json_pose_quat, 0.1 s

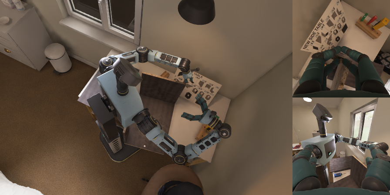R 314 -301 1479, -28 96 0, 96 28 -1, 112, tips 18 -73 127, 19 73 127, -19 73 127, -19 -73 127. L 589 -83 1191, 35 -21 -91, -51 -86 0, 0, tips 18 6 131, 19 -7 130, -19 -10 131, -19 10 131. Base. Camera -177 -432 2448, 29 29 -91, 82 -57 8
{"right": {"position": [0.314, -0.301, 1.479], "rotation": [0.567, -0.427, -0.564, -0.422], "gripper": 0.112, "thumb": [0.018, -0.073, 0.127], "index": [0.019, 0.073, 0.127], "middle": [-0.019, 0.073, 0.127], "ring": [-0.019, -0.073, 0.127]}, "left": {"position": [0.589, -0.083, 1.191], "rotation": [0.055, 0.943, -0.257, 0.203], "gripper": 0.000, "thumb": [0.018, 0.006, 0.131], "index": [0.019, -0.007, 0.130], "middle": [-0.019, -0.010, 0.131], "ring": [-0.019, 0.010, 0.131]}, "base": [0.000, 0.000, 0.000]}

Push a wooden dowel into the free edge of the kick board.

{"right": {"position": [0.315, -0.301, 1.479], "thumb": [0.018, -0.074, 0.126]}, "left": {"position": [0.590, -0.083, 1.190], "thumb": [0.018, 0.008, 0.131], "index": [0.019, -0.009, 0.130], "middle": [-0.019, -0.009, 0.130], "ring": [-0.019, 0.009, 0.130]}}
